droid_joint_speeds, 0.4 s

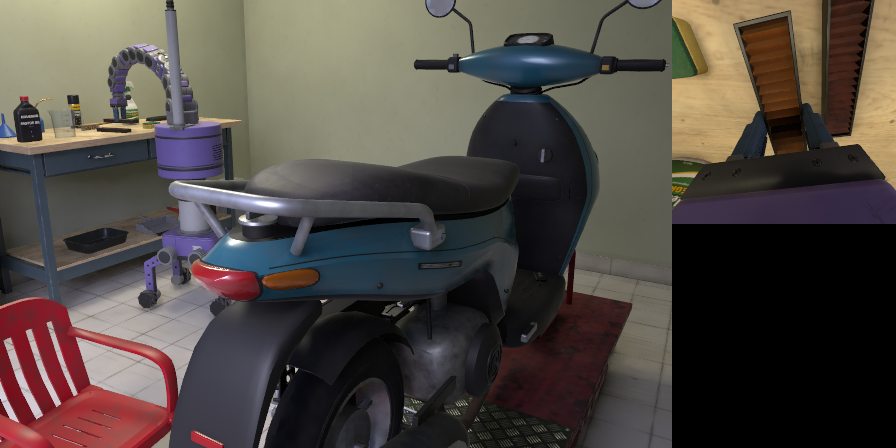R joints 39 17 -11 14 14 23 -22, 594 -263 962, 1 0 -100, 7 100 0, 49. Torso joints 74. Base. Camera -1577 2774 1306, 26 -93 -27, -96 -27 0

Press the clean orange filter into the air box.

[-0.15, -0.08, -0.01, 0.10, 0.13, -0.05, 0.08, 0.58, 0.000, 0.000, 0.000, 0.000]
